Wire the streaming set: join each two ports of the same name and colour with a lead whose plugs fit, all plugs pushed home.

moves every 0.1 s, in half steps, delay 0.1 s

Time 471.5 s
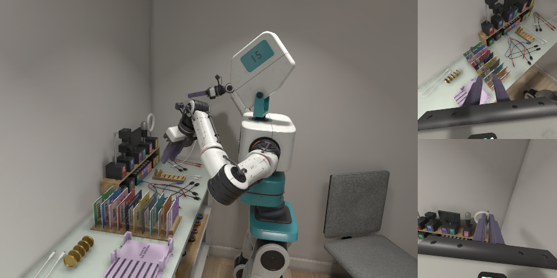C517 R474576712405527513514500599009e578619679 L464604510458582539568500573030e515584421

R566554502498500488500
R548540501499498491500
R526520500
hold
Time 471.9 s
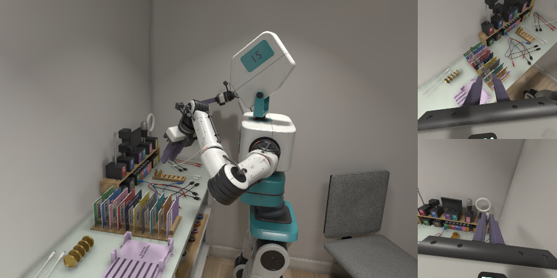C517 R486586712406533513513500599009e580626676 L464604510458582539568500573030e515584421

hold
R500500500
hold
hold
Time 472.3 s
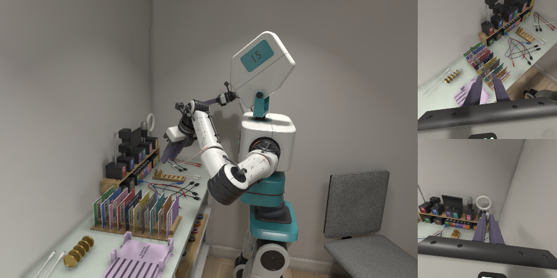C517 R487586712407534512513500599009e580626676 L464604510458582539568500573030e515584421

hold
hold
hold
hold
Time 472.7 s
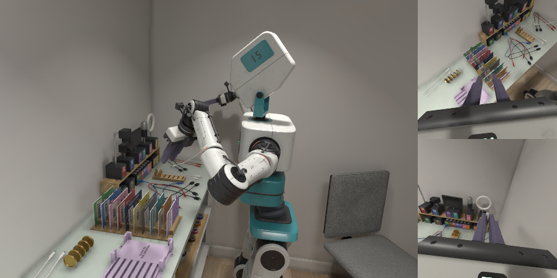C517 R487586712407534512513500599009e580626676 L464604510458582539568500573030e515584421

hold
R501492498
R502488494
R510498482499502497500
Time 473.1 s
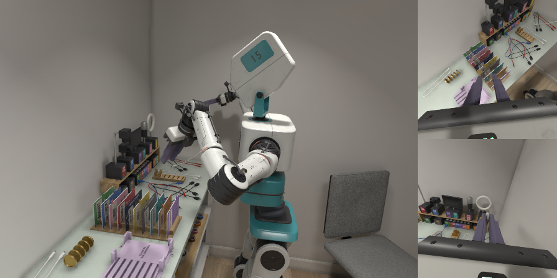C517 R487586712407534512513500599009e580626676 L464604510458582539568500573030e515584421

R517518470499502493500
R518550464498500490500
R517580461498498488500
R514596462499500487500e525554456
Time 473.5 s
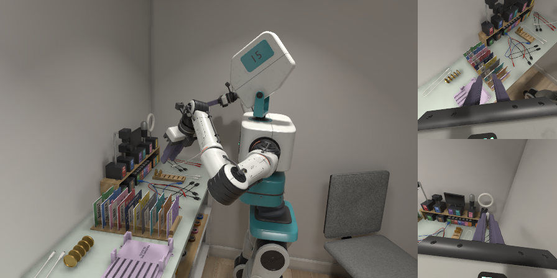C517 R490590707408538513514500599009e581629674 L464604510458582539568500573030e515584421

R513600464497500486500e529550454
R509600465497500486500
R504600465497500486500
R498600464497500486500
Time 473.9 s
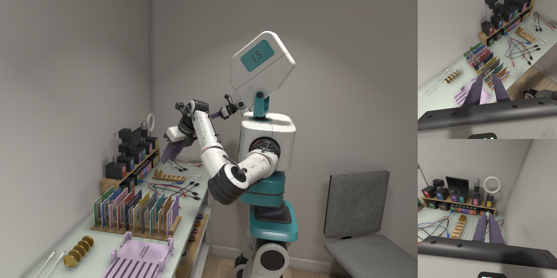C517 R493612699413547513515500599009e587641663 L464604510458582539568500573030e515584421

R489598465497500486500
R480596465497500488500
R469592465498502488500
R456584466499502487500
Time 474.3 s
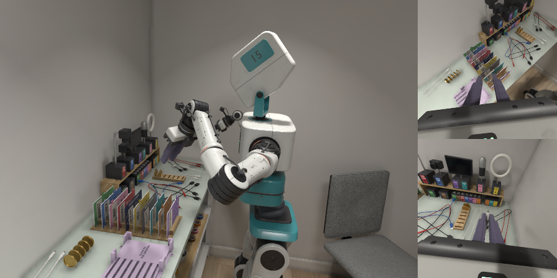C517 R490636690418557512515500599009e591650651 L464604510458582539568500573030e515584421

R442576468497500486500
R430568475497500486500
R422560479497500488500
R417552486498502488500
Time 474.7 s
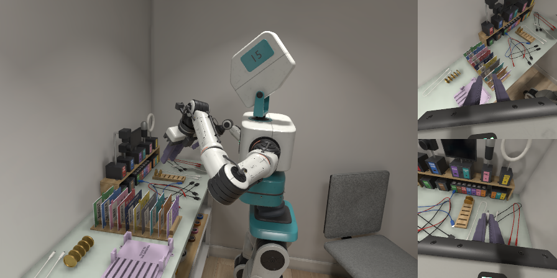C517 R476653683425565512516500599009e584650654 L464604510458582539568500573030e515584421

R413548491498502488500
R411546494497502488500e414494518
R409544498497500488500e407494510
R410548501498500488500
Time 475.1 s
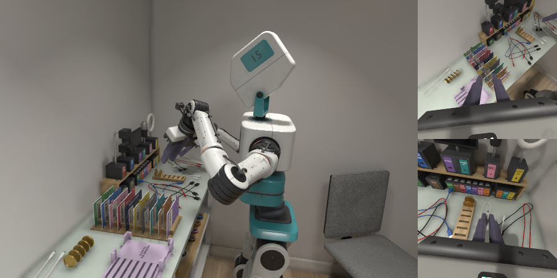C517 R460663681431571512517500599009e571649658 L464604510458582539568500573030e515584421

R413552504498502488500
R417556506498502490500
R421560507499502493500
R424562511
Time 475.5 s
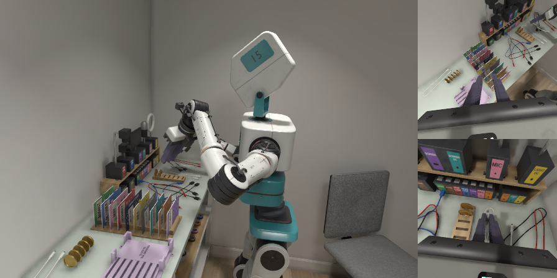C517 R438676682439578511517500598009e547646656 L464604510458582539568500573030e515584421

R429558513500500500500
R445542511500500500500
R464524508
R482510506
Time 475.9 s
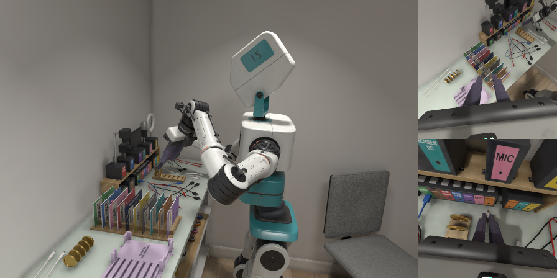C517 R426687684440579511517500599009e537644653 L463604510458582539568500573030e515584421

hold
hold
hold
R491500501500500504500
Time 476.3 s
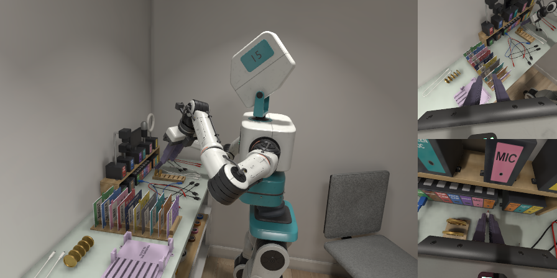C517 R423688684439579511518500598009e535643652 L464604510458582539568500573030e515584421

R484500502501500509500
R480500502500498511500
R479500504501498509500
R479498504501500507500
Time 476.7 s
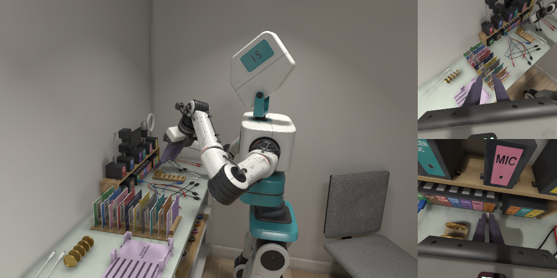C517 R419689685434575510516501599010e534643651 L464604510458582539568500573030e515584421

R481496503
R480494502502500505500
R474492504501500507500
R472488503501500509500
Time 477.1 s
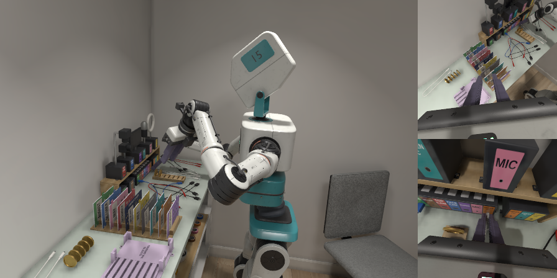C517 R417689685433574511516500599009e532643651 L464604510458582539568500573030e515584421

R472488503
R477490503
R486492503502502505500
R497496503501502503500
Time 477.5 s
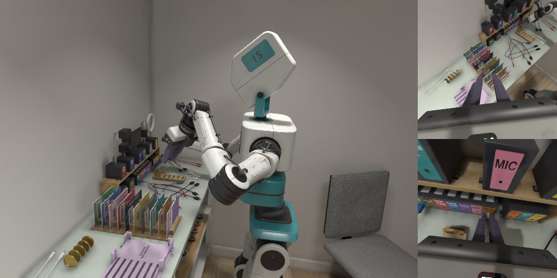C517 R417689685434574511517501599009e531642650 L464604510458582539568500573030e515584421

R504500500500500500500
R504500500
R504500500501500498500
hold
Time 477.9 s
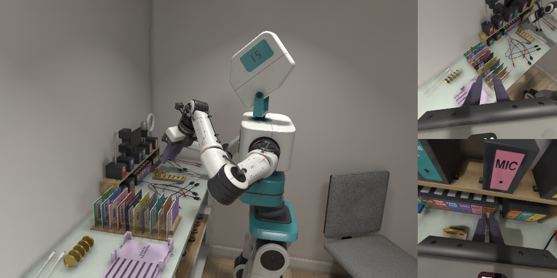C517 R417689685434574511517501599009e532643651 L463604510458582539568500573030e515584421

hold
R500500500500500500510
R500498500500500500506
R504492500
R514482497
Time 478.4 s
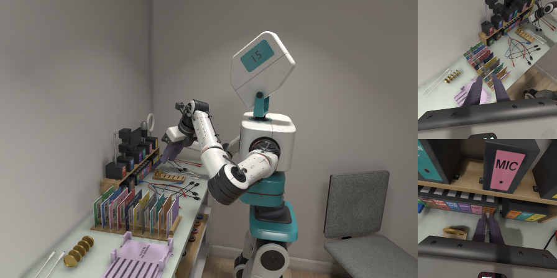C517 R417689685434574511517500599009e532642651 L463604510458582539568500573030e515584421

R529466497
R541460496498500499497
R549452502499502497500
R558448507500504496504
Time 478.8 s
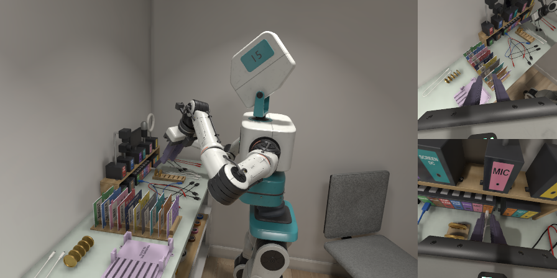C517 R423682685434574511517501599015e537644653 L464604510458582539568500573030e515584421

R563448521498504495500
R566456533497504492500
R565474547497506492500
R560492558499506493500
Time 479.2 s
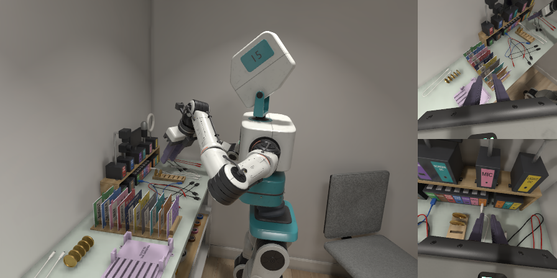C517 R436671689437577513520500598019e546643659 L464604510458582539568500573030e515584421

R550518561499506493500
R538542558499506493500
R520564545499504493500
R506570531498504495500
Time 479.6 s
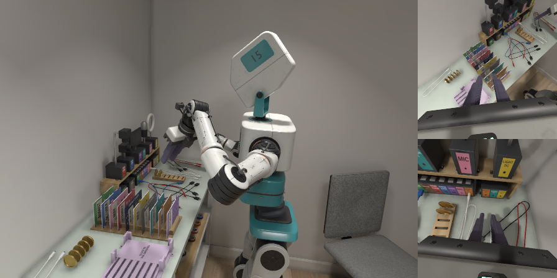C517 R448674701442580515525500597019e553642663 L464604510458582539568500573030e515584421

R499558517500504496500
R497538507
R497518503
hold
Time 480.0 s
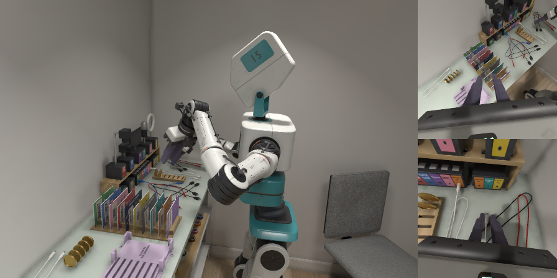C517 R448687706445582515527500596019e551643662 L464604510458582539568500573030e515584421

R500500500
hold
hold
R496500500
R490500502
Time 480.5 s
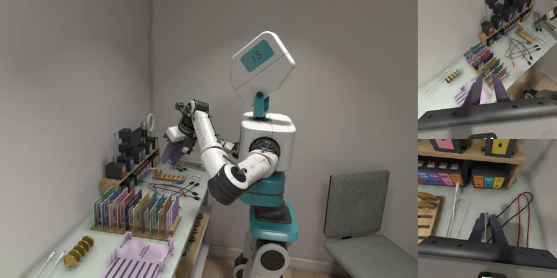C517 R448688706445582515527500596019e551643662 L464604510458582539568500573030e515584421

R483500504
R478500506500498500500
R481500505
R488500502
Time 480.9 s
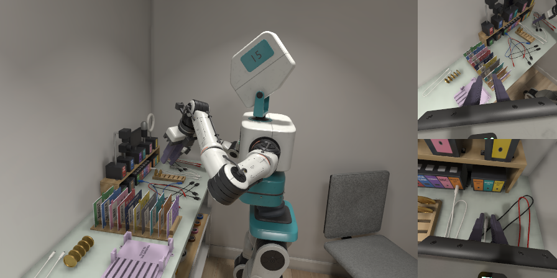C517 R444688707445582515526500596019e547641662 L464604510458582539568500573030e515584421

R496500500
hold
hold
R500504500
R500506500
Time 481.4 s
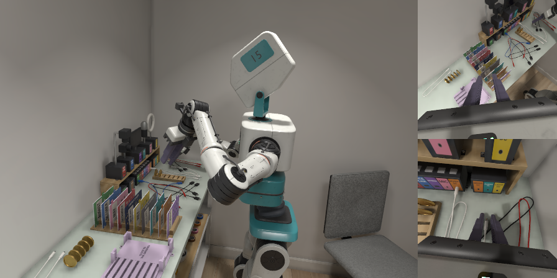C517 R443688707445582515526500596019e545641661 L464604510458582539568500573030e515584421

R500508500500498500500
R502508501
R502508501
R500508500
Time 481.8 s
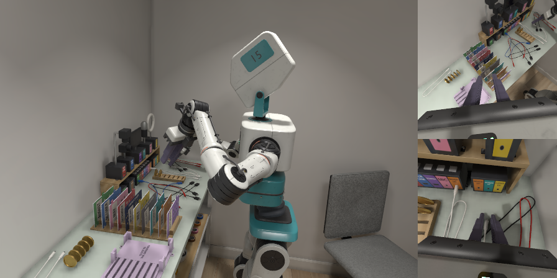C517 R443689707445582514525500597019e545641661 L464604510458582539568500573030e515584421

R500506500
R500506500
R500506500
R500508500
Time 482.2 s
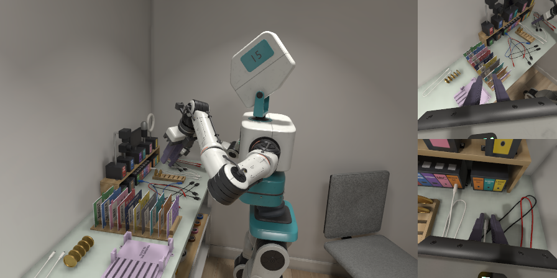C517 R443691707445582514525500597019e545641661 L464604510458582539568500573030e515584421

R500508500
R500506500
R500506500
R500506500
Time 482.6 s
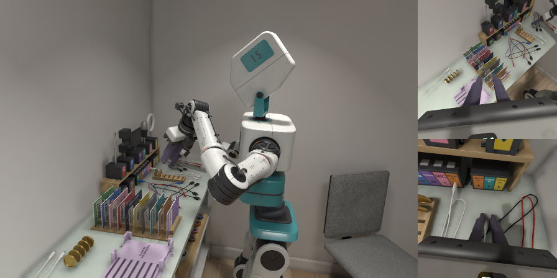C517 R443693707445582514525500597019e545642661 L464604510458582539568500573030e515584421

R500506500
R500508500
R500512500
R500502500500500500500
hold
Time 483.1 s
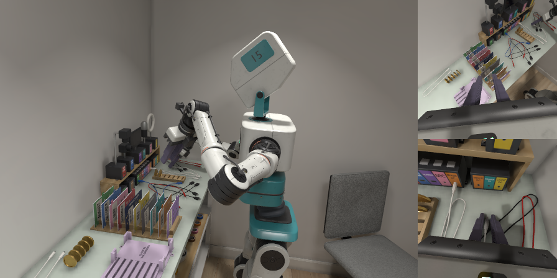C517 R443693707444582515525500597019e546642660 L464604509458582539568500573030e515584421

hold
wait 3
R503502499
R507502499
R514502497
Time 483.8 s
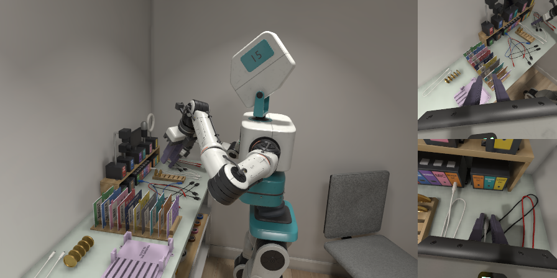C517 R443693707444582515525500597019e546642660 L464604510458582539568500573030e515584421

R519500495
R521502496
R517502496
R510502498
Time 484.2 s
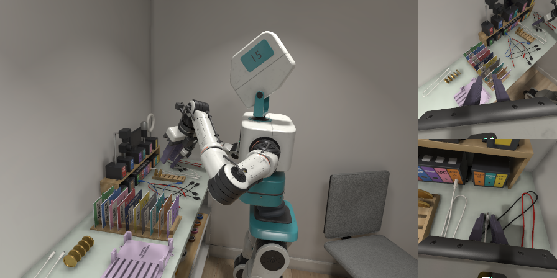C517 R447693706444582515525500597019e550643661 L464604510458582539568500573030e515584421

hold
hold
R503500499
R503500499500498500480
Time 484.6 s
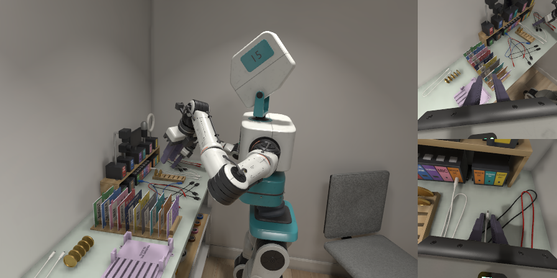C517 R448693706444582515525500597019e551644661 L464604510458582539568500573030e515584421

hold
hold
hold
hold
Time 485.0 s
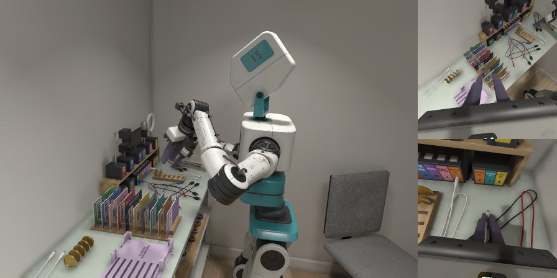C517 R448693706444582514525500597010e552644661 L464604510458582539568500573030e515584421

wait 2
R503492499
R503482497
R503470488499498502500
R499466478500496504500
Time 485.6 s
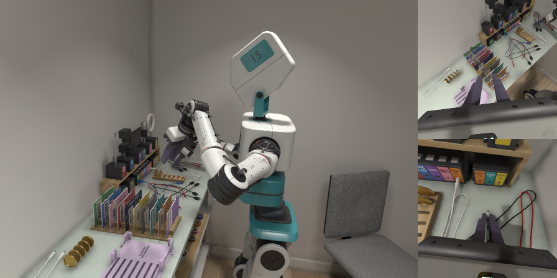C517 R449690705444582514525500597009e553644661 L464604510458582539568500573030e515584421

R472476475502494505500
R440494477501492507500
R415506490501492509500
R411510503503494508500
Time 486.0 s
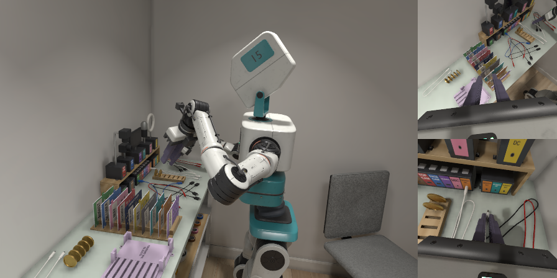C517 R440687700440579512519501598009e545643660 L464604510458582539568500573030e515584421

R430506507502496505500
R454502506
R479502504501498503500
hold
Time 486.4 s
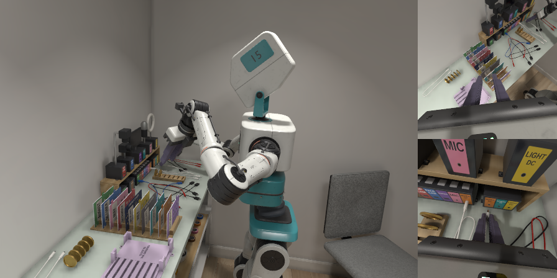C517 R427688701437577510517501599009e535638658 L464604510458582539568500573030e515584421

hold
R500500500
hold
R493500501500502500500
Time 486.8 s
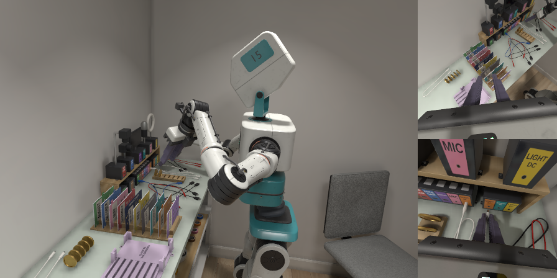C517 R426688702436576510516500599009e535638658 L464604510458582539568500573030e515584421

R486502503
R481502503
R479500504501500503500
R481498505
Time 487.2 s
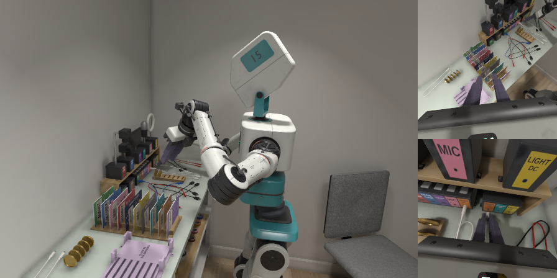C517 R423689702436576511517500599009e531637657 L464604510458582539568500573030e515584421

R481498503501502503500
R479496504502502505500
R474492504
R474490504501500507500
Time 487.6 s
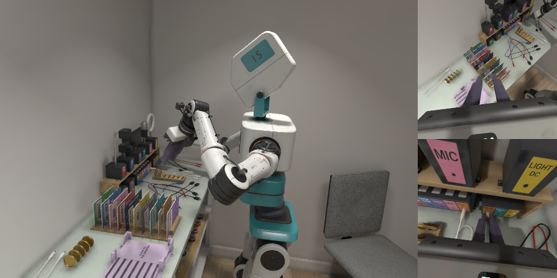C517 R421689703435576512517500598009e528635656 L464604510458582539568500573030e515584421

R472488505502500510500
R476492505502502510500
R486494503502502505500
R495498502501500503500
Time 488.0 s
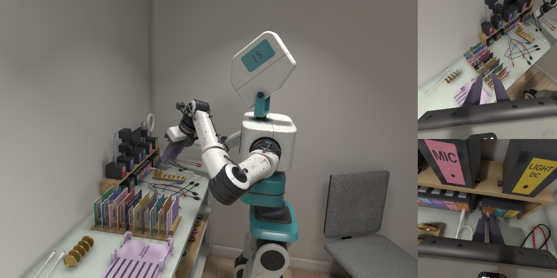C517 R421688703436576511517500598009e527633656 L464604509458582539568500573030e515584421

R504502502500500500500
R504502500
hold
hold
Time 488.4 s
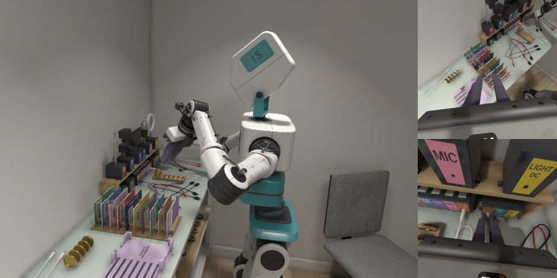C517 R421688703436576511517500598009e528634656 L463604510458582539568500573030e515584421

R500502500501500498510
R500500500500500500506
R504492500
R514484497
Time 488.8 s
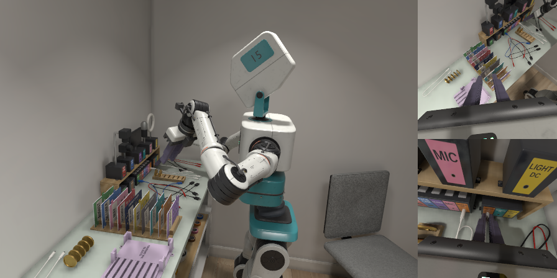C517 R421688703436576512517500598009e528634656 L463604510458582539568500573030e515584421

R531464494
R543450490499500497500
R547446481498500495505
R552444470499498493540
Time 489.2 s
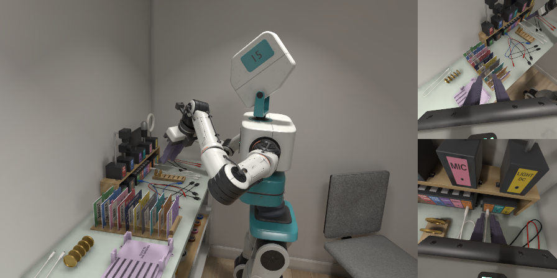C517 R428680701437577512518500598015e535638659 L464604510458582539568500573030e515584421

R554444456498498488500
R550446443497500488540
R545456430497500488540
R539470419496500485535
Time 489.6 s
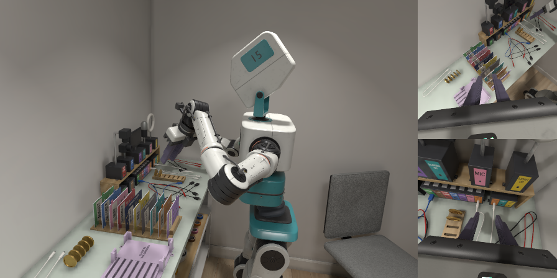C517 R439668691443581511518499598058e544639662 L464604510458582539568500573030e515584421

R533486414496500485500
R527502412497498486500
R521526415497498486500
R515548424497500488500
